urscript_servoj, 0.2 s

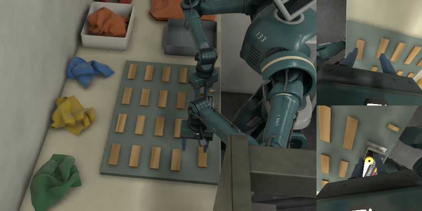R joints 73 17 -95 119 -109 90 162, 289 -9 96, 0 -1 -100, -86 -51 1, 32. L joints 72 75 -87 131 77 -82 -37, 325 288 124, 0 0 -100, 100 -7 0, 64. Torso joints 430. Base. Camera 439 1240 1334, 1 -69 -72, -100 -4 2
servoj([1.2768, 0.3030, -1.6649, 2.0846, -1.8991, 1.5668, 2.8342]) # right
rq_move(182) # right
servoj([1.2647, 1.3133, -1.5198, 2.2842, 1.3470, -1.4381, -0.6538]) # left
rq_move(107) # left
set_torso([0.430])
set_base([0.000, 0.000, 0.0000])

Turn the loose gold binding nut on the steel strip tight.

servoj([1.3175, 0.2961, -1.7018, 2.0819, -1.8793, 1.5205, 2.3811]) # right
